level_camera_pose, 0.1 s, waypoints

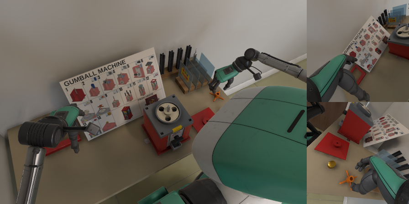R 337 858 654, -1 100 -1, -97 -1 -22, 45, tips 15 17 124, 24 77 126, 6 77 125, -10 40 66, -21 40 60. L -226 609 300, -1 100 0, 9 0 -100, 96, tips 15 16 121, 21 -108 123, 4 -110 123, -13 -111 119, -28 -108 100. Base. Camera 925, 1 83 56, 100 -1 0
R584714413499600499403499478045t500500500i500500500m500500500r500500500l500500500 L443652325499600500509500400096t500500500i500500500m500500500r500500500l500500500 B500500500

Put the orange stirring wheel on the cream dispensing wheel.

R584716414499600499403499478045t500499500m499500501l499500500 Lt501501500i500496497
